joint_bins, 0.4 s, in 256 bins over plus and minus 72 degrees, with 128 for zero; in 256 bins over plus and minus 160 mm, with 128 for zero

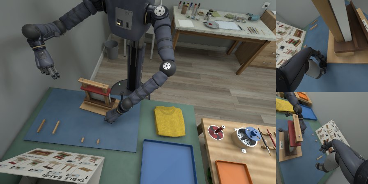R joints 57 35 -38 87 72 -82 -21, 608 -173 340, 0 0 -100, 57 82 0, 44, tips 15 17 125, 24 76 126, 7 76 125, -10 40 66, -22 39 60. L joints 61 34 -100 65 98 -21 -30, 586 162 30, 0 0 -100, -64 77 0, 20, tips 15 -30 123, 24 -65 125, 6 -66 125, -10 -40 63, -21 -40 57. Torso joints 782. Base. Camera 920 458 922, -57 -22 -80, -43 90 6

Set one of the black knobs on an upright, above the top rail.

128 128 128 128 128 128 128 117 128 128 128 128 128 128 128 128 128 128 128 128 128 128 128 140 133 120 141 122 127 143 14 127 133 131 128 126 130 129 126 130 128 128 126 128 128 126 128 128 128 128
